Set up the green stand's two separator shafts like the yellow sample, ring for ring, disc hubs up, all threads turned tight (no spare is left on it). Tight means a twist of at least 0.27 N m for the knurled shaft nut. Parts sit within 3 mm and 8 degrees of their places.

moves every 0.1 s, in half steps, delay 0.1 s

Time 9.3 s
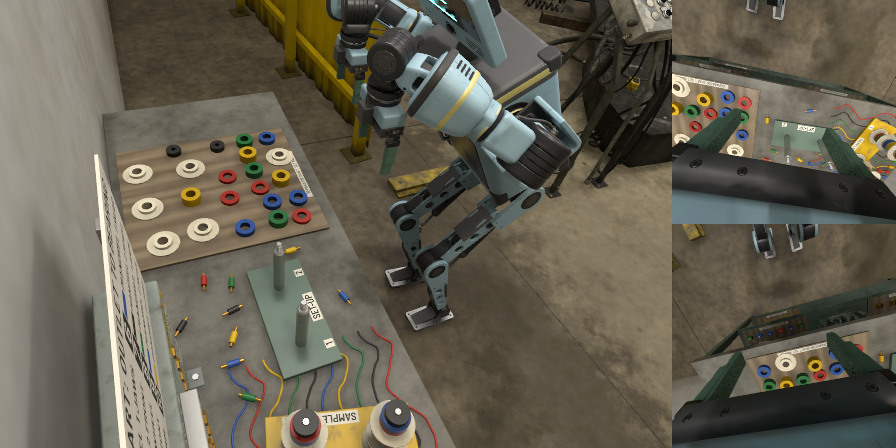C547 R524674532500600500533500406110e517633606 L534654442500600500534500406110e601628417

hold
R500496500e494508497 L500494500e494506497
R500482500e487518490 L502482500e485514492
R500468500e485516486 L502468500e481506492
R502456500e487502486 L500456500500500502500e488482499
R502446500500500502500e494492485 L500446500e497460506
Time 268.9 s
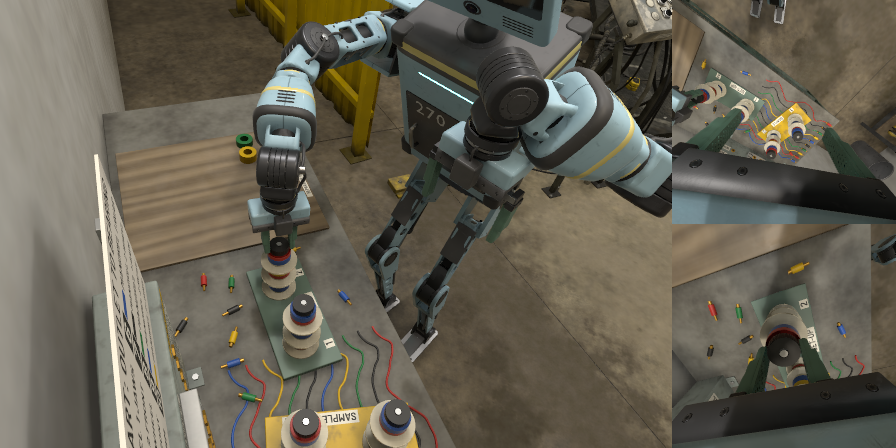C547 R488694410500600501595500531041e499624484 L558626375500600500569500428110e627606381

R500496500500500500510
R500496500500500500509
hold
hold
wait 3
R500504500
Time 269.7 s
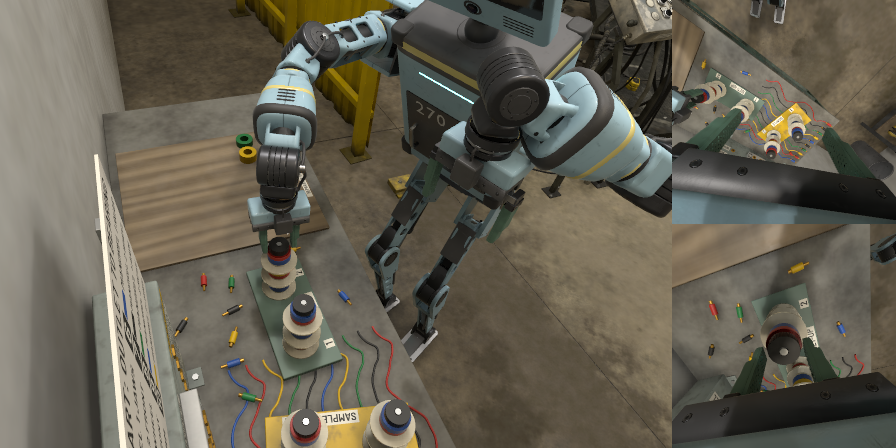C547 R488693410500600501595500531050e499624484 L558626375500600500569500428110e627606381

R500502500500476500500
R500500500500432500500
R500500500500404500500
R500502500500396500500
R498500500500394500500
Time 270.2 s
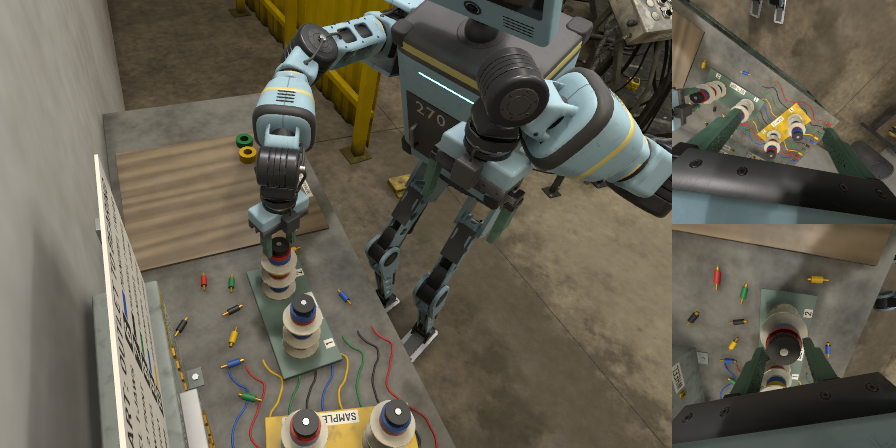C547 R488693410500600501566499575050e498625484 L558626375500600500569500428110e627606381

R498500500500394500500
R500500500498394500500
R500500502498394502500
R500500502500394502500
R502500500500394500500
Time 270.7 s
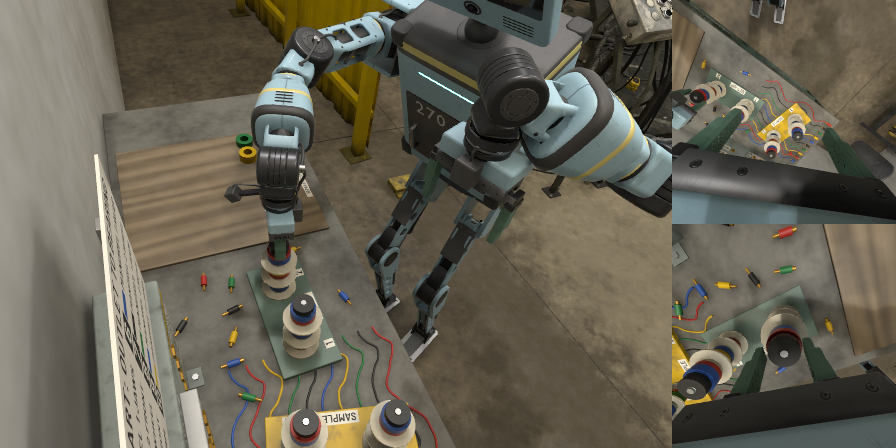C547 R487693410500600500471500596050e496628485 L558626375500600500569500428110e627606381

R500500498500394500500
R500500500500394502500
R500500500500394502500
R500500500500394500500e500500502
R500500500500394500500
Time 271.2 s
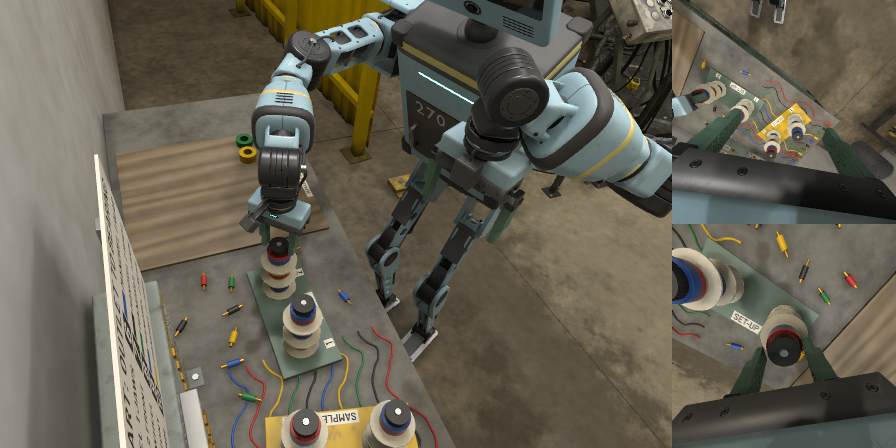C547 R488693410499600500404499527050e495630486 L558626375500600500569500428110e627606381

R500498500498394500500
R498500500500394500500
R498500500500394500500
R502502500500394500500
R500500500500394500500
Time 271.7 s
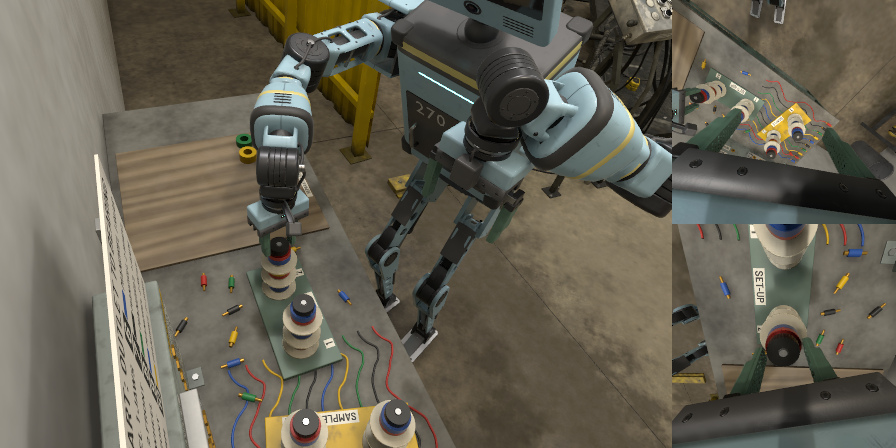C547 R487693410500600500426500432050e495631486 L558626375500600500569500428110e627606381

R500500500500394502500
R500500500498394500500
R500500500500394500500
R500500500500394500500
R502500500500394500500
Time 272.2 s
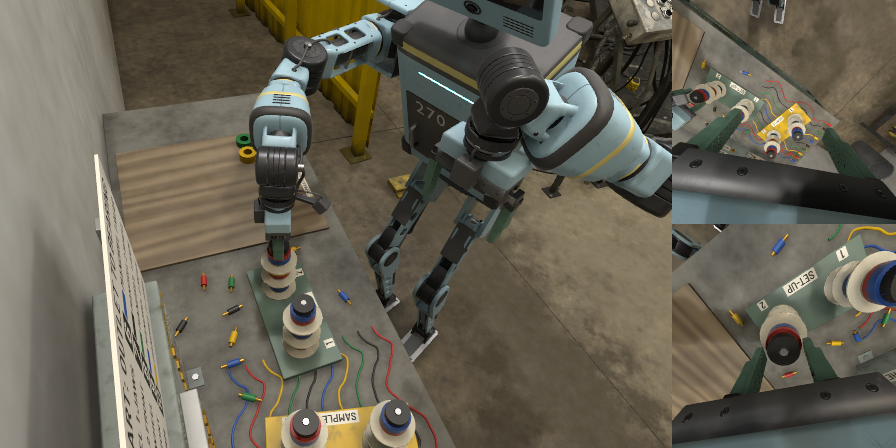C547 R488693410500600500518500402050e494633486 L558626375500600500569500428110e627606381

R500500500500394502500
R500500500498394502500
R500500500500394500500
R500500500500418500500
R502500500500462500500
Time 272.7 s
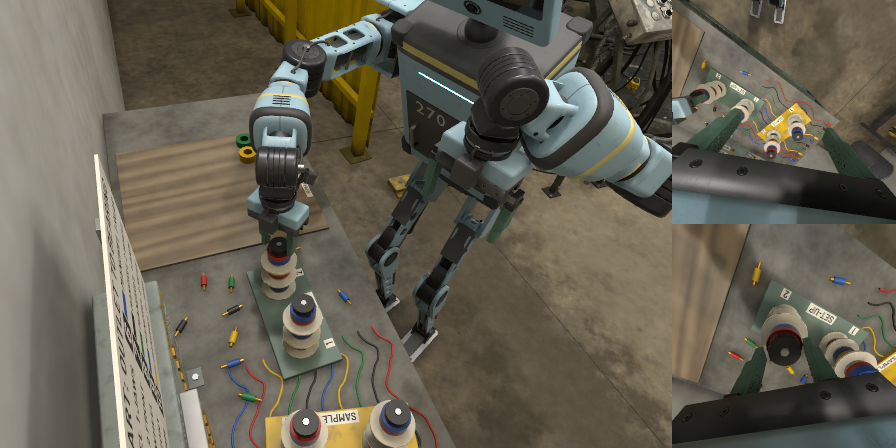C547 R487693410500600500592500461050e494635486 L558626375500600500569500428110e627606381

hold
R500500500500500500500
R500500500500500500460
R500502500500500500460
R500502500500500500460
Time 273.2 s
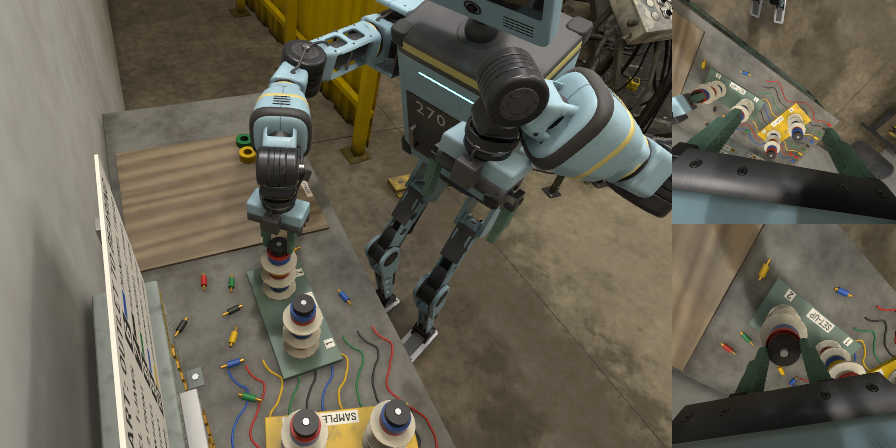C547 R488693410501600500595500470042e494635486 L558626375500600500569500428110e627606381

R500502500500500500490
R500502500500524500490e500494498
R500502500500568500490
R500502500500596500500
R500502500500606500500
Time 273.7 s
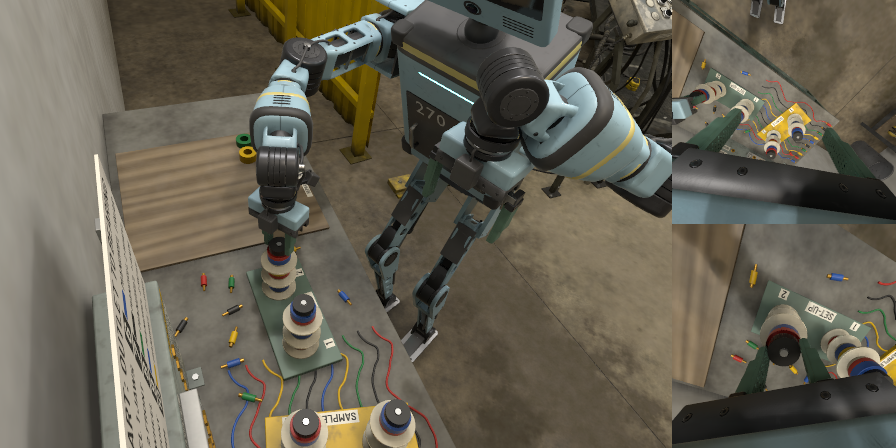C547 R488693410500600500580500441041e494634486 L558626375500600500569500428110e627606381

R500502500500608498500
R500502500500606498500
R500502500500606498500
R500502500500608498500e502488498
R500502500500606498500
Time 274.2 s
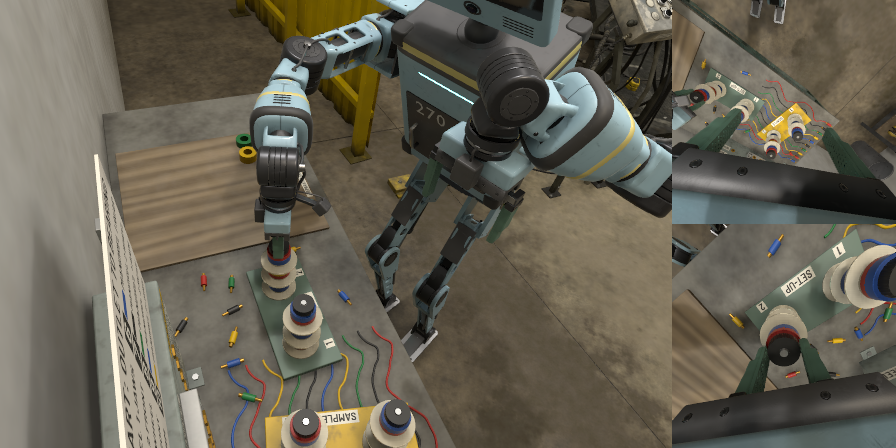C547 R488693410500600499492499400041e494633486 L558626375500600500569500428110e627606381

R500500500502606500500
R500500500502606500500
R500500500500606498500
R500500500500606498500
R500500500500606498500
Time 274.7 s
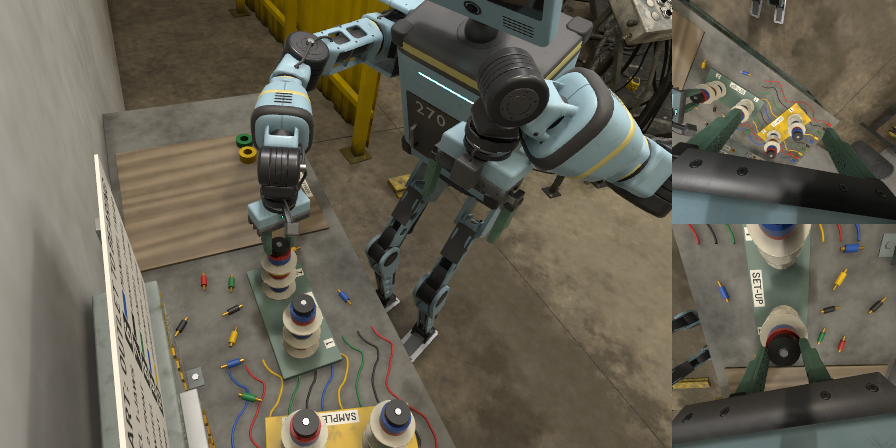C547 R488693410499600499411499454041e495631486 L558626375500600500569500428110e627606381

R500500500500606498500
R500500498500606498500
R500500498500608498500
R500500500500608498500
R500500500498606498500
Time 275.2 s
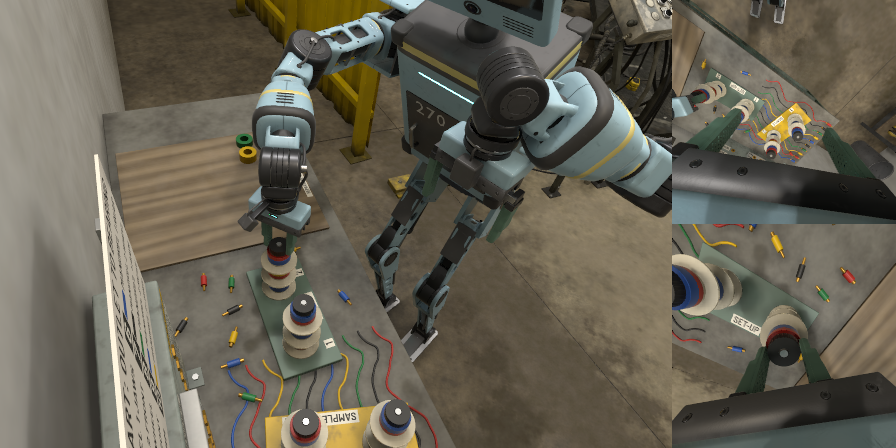C547 R488693410498600500414499551041e496629486 L558626375500600500569500428110e627606381

R500500498498606498500
R500500498498608498500e506490497
R500500498498608498500
R500500500500610498500
R502500498500610498500
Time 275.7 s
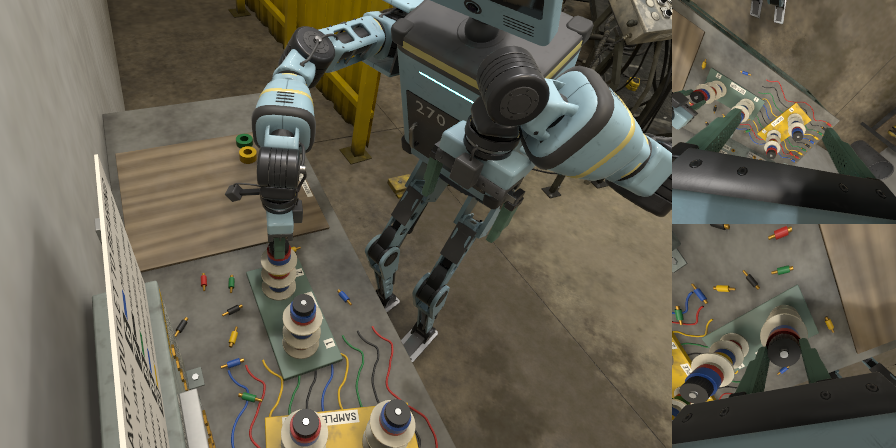C547 R487694410499600501496499600041e497627485 L558626375500600500569500428110e627605382

R500500498500610500500
R500498498500610500500
R500498498500610498500
R498500500500610498490
R498500502500586500490
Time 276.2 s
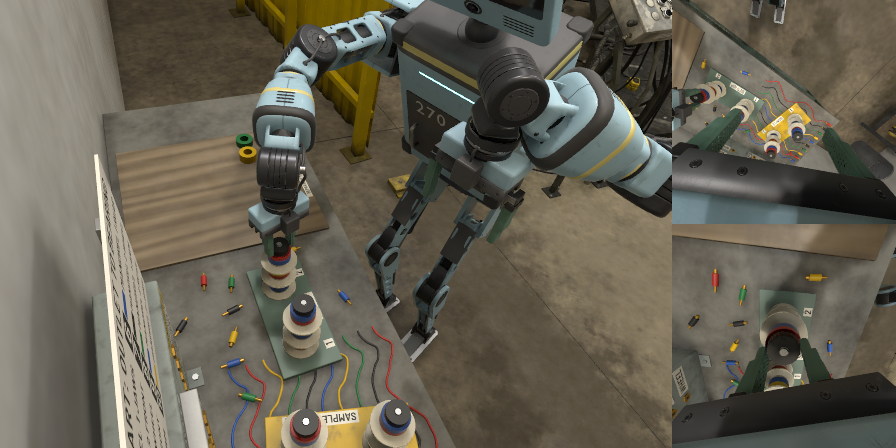C547 R488693410500600500582500557042e498626485 L558626375500600500569500428110e627606381

R500500500500542500490
hold
hold
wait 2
R500500500500504500514
hold
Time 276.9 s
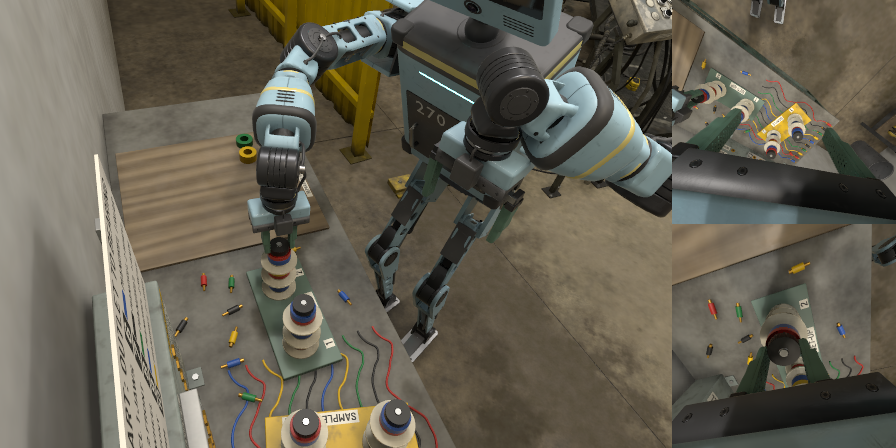C547 R488694410500600500595500532040e498625485 L558626375500600500569500428110e627606381

hold
hold
R500492500
R500480500
R502458504500496500509
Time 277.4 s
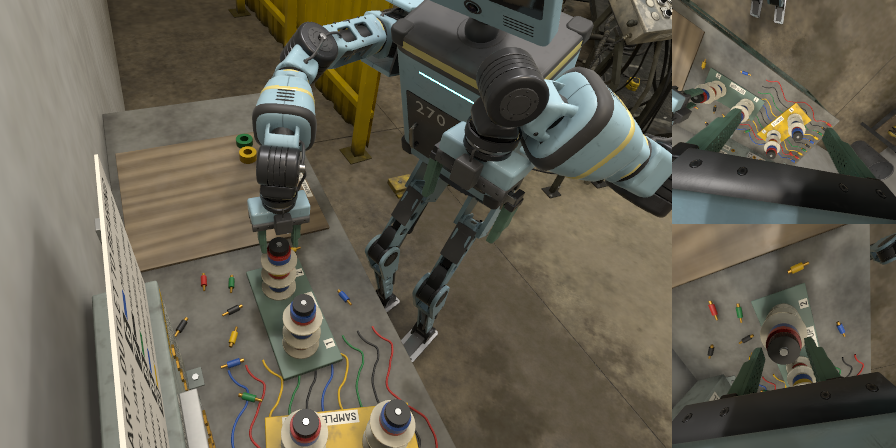C547 R488692410500600500595500530054e498625485 L558626375500600500569500428110e627606381

R505436513500494500500e498454514
R511422523500488500511
R516420536500478500500
R521430549500474500509
R524446557500476500500
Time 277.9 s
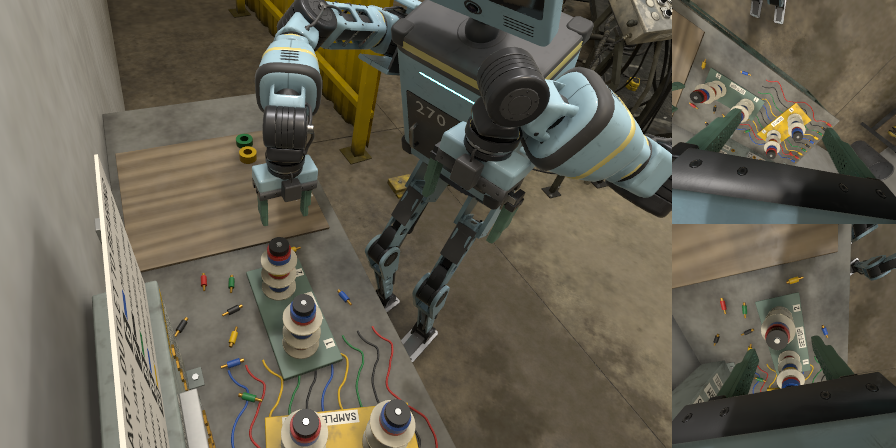C547 R490674416500600500591500542079e496612491 L558626375500600500569500428110e627606381

R524466553502482500509
R520484540502488498500
R511494523500494498500
hold
hold
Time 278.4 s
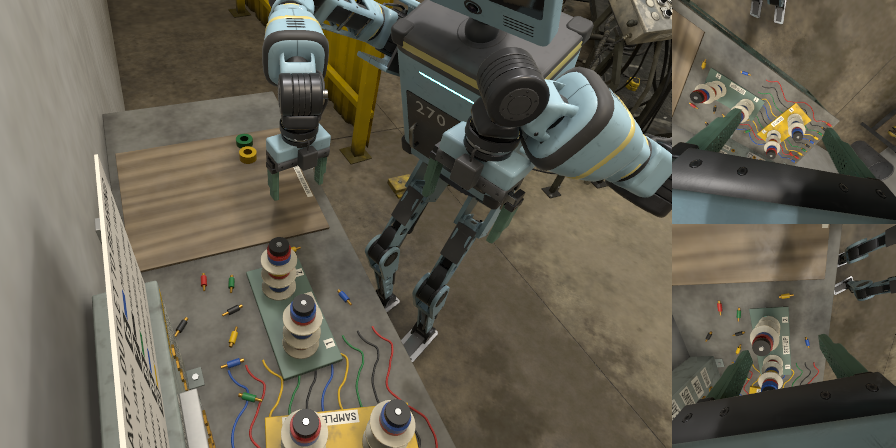C547 R495667427500600500584500554090e491603503 L558626375500600500569500428110e627606381

hold
hold
hold
hold
hold
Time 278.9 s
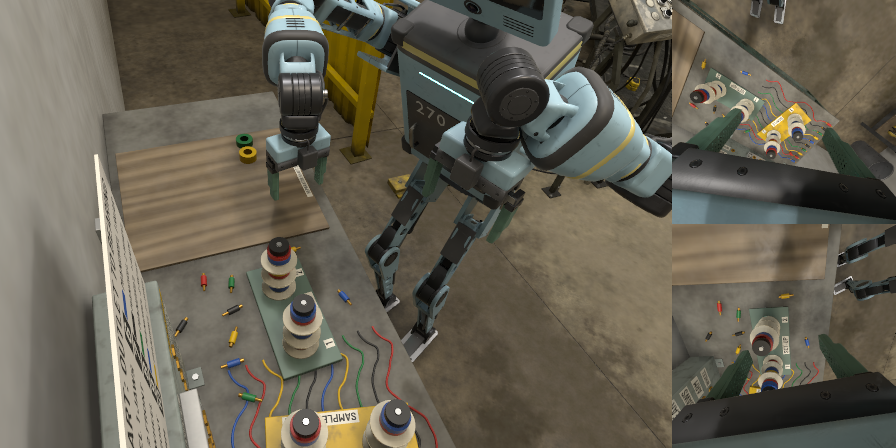C547 R495667427500600500585500553090e491603503 L558626375500600500569500428110e627606381

hold
hold
hold
hold
hold
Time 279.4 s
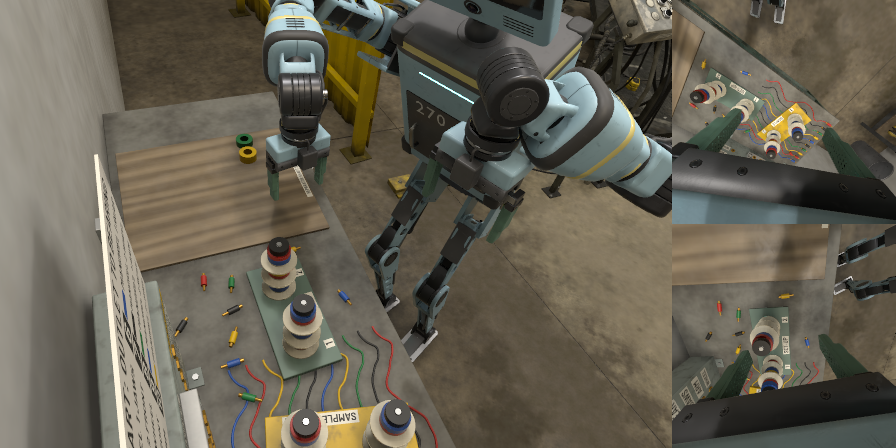C547 R495667427500600500585500553090e491603503 L558626375500600500569500428110e627606381

done
